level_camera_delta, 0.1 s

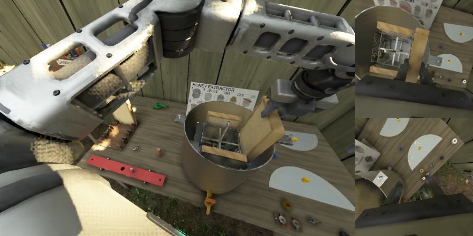R 471 271 126, 19 97 16, 64 0 -77, 62. L 292 258 262, 7 95 31, 96 1 -27, 28. Base. Head 26 46. Camera 669, 0 72 69, 100 0 0

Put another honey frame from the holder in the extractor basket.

R499500500 L500501501500500500490 B500500500
